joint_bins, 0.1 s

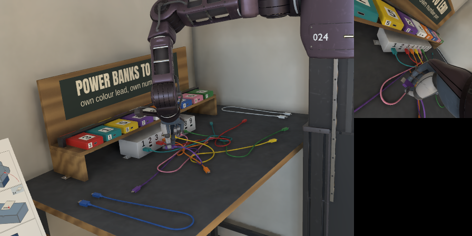R joints 84 81 -134 108 -107 80 5, 215 -444 918, 0 0 -100, -87 -50 0, 11, tips 14 27 104, 20 51 105, 6 50 105, -8 36 47, -18 35 43. Torso joints 810. Base. Camera 1058 238 1322, -76 -58 -29, -59 81 -9

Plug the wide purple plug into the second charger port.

127 133 129 125 135 126 132 0 128 128 128 128 128 128 128 128 128 128 128 128 128 128 128 128 128 128 128
